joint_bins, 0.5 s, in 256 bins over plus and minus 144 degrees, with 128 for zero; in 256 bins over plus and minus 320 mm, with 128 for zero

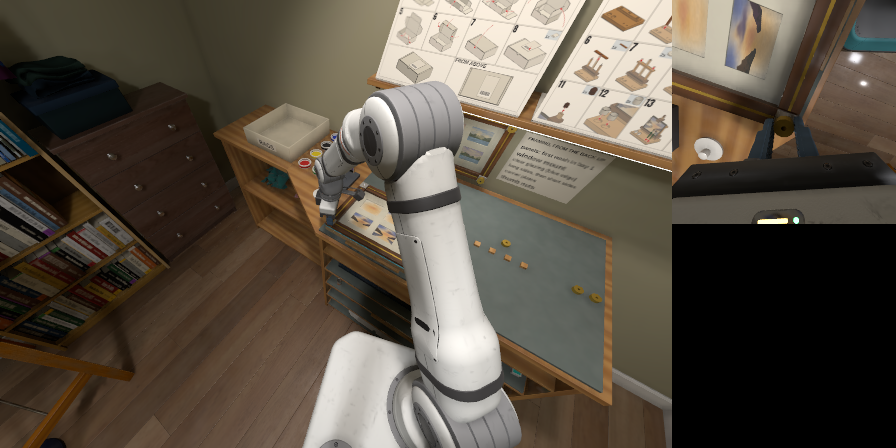R joints -39 38 101 -2 37 -56, 500 348 887, 7 3 -100, -99 -12 -7, 25. Torso joints 501. Base. Camera -4 173 1526, 59 19 -78, 30 -95 0

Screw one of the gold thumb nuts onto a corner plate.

128 128 128 128 128 181 37 128 128 128 128
